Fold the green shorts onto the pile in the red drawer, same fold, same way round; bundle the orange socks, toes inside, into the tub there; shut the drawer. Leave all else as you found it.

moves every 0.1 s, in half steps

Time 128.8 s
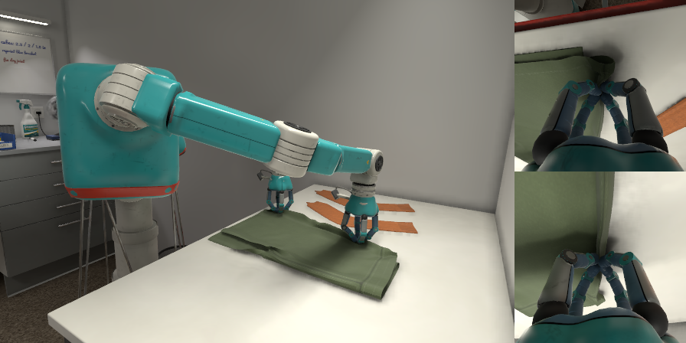C512 R572587450500600500600500490004t500490619i506500617m500508618r491500618e518519403 L521587507500600500491500600005t500511620i506500617m500492618r492500618e472529559

Rt500517488i478500483r525500481 Li477500481m500525480r525500480
Lm500525480
Rt500518488m500476481 Lt500481486
hold
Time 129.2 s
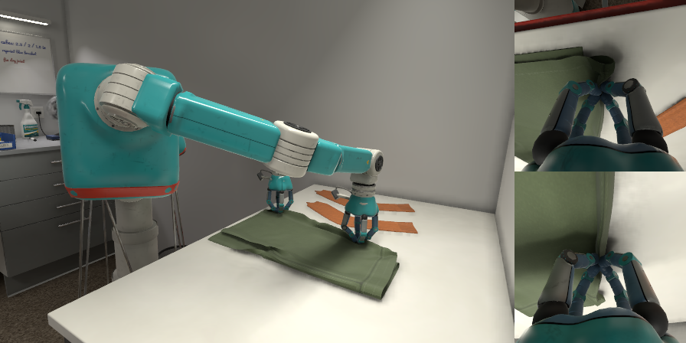C512 R572587450500600500600500490004t500490619i506500617m500507618r491500618e518519403 L521587507500600500492500600005t500510620i505500617m500492618r492500618e472529559

Ri477500482
Rt500518487
Rt500518487i476500481m500475481r526500481
hold
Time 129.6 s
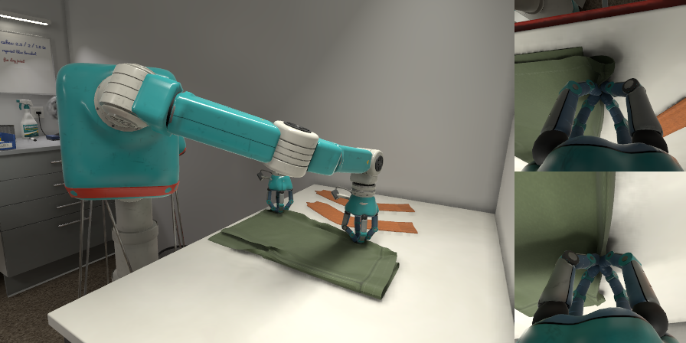C512 R572587450500600500600500490002t500491619i505500617m500506618r492500618e518519403 L521587507500600500492500600005t500510620i505500617m500492618r492500618e472529559

Rt500518487
Rr526500480
Rm500476480
Ri476500480
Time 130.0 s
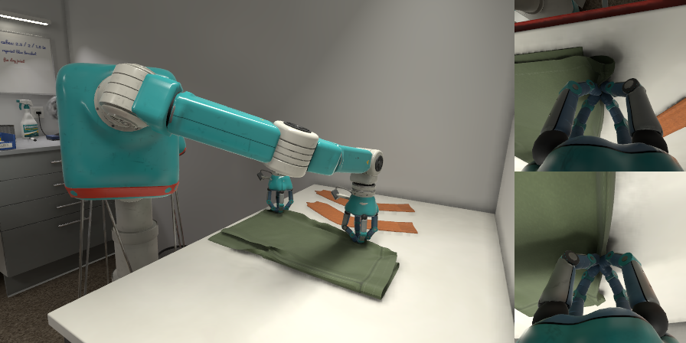C512 R572587450500600500600500490001t500491619i505500618m500506618r492500618e518519403 L521587507500600500492500600005t500510620i505500617m500492618r492500618e472529559

Rt500518487
Rm500475480
R497494497 L499494498
R497488497 L497490497
